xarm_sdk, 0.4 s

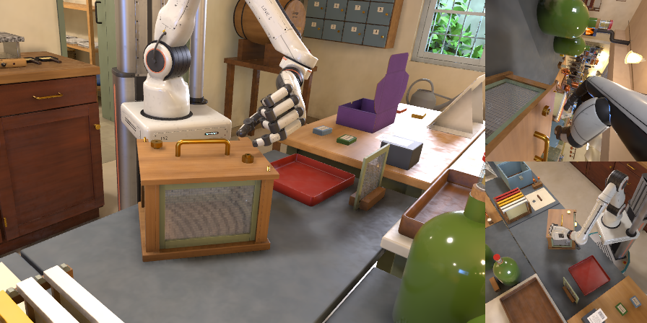R 548 32 985, 1 -88 -48, 100 2 -1, 27, tips 22 33 176, 21 100 178, 9 62 106, -14 57 94, -30 55 84. Base. Camera 1295 -445 1282, -79 48 -38, 49 87 8
arm.set_servo_cartesian([548.2, 32.1, 984.8, -178.3, 61.2, 92.4])
arm.set_gripper_position(165)
arm.move_thumb(21.6, 32.9, 176.3)
arm.move_index(21.4, 99.7, 177.9)
arm.move_middle(9.0, 61.7, 106.0)
arm.move_ring(-14.0, 57.0, 93.8)
arm.move_little(-29.9, 55.3, 84.3)
base.move(0.0, 0.0, 0.0)

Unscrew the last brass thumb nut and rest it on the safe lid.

arm.set_servo_cartesian([546.9, 31.1, 979.1, -176.5, 73.0, 93.6])
arm.move_thumb(21.5, 33.1, 176.3)
arm.move_index(20.7, 100.5, 178.1)
arm.move_middle(8.9, 61.7, 106.1)
arm.move_ring(-14.5, 57.0, 94.3)
arm.move_little(-29.4, 55.2, 84.3)
base.move(-0.1, 0.1, 0.0)
